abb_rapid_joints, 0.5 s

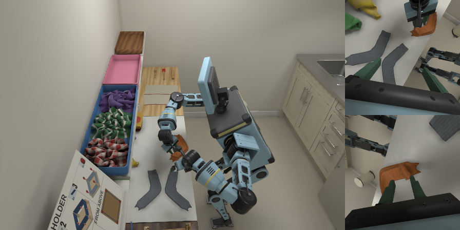R joints 131 -3 -104 79 115 -97 -52, 432 30 81, -29 -27 -92, 70 60 -40, 40. L joints 139 84 -86 128 116 -77 -24, 401 290 212, 17 -48 -86, -94 -35 1, 110. Torso joints 316. Base. Camera 518 1239 1348, -5 -78 -62, -100 5 2
T_ROB_R: MoveAbsJ [131.4,-3.0,-103.6,78.5,115.0,-96.9,-52.2], vmax, fine, tool0;
T_ROB_R: g_MoveTo 39.7;
T_ROB_L: MoveAbsJ [138.8,84.3,-85.8,128.2,116.3,-76.8,-23.7], vmax, fine, tool0;
T_ROB_L: g_MoveTo 110.0;
Set_torso [315.5];
Set_base [0.0,0.0,0.0];

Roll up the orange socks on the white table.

T_ROB_R: MoveAbsJ [133.4,1.3,-103.7,84.8,115.0,-89.3,-30.3], vmax, fine, tool0;
T_ROB_R: g_MoveTo 42.7;
T_ROB_L: MoveAbsJ [138.8,84.3,-85.8,128.2,116.4,-76.9,-23.7], vmax, fine, tool0;
Set_torso [314.6];
Set_base [-0.1,0.1,0.0];
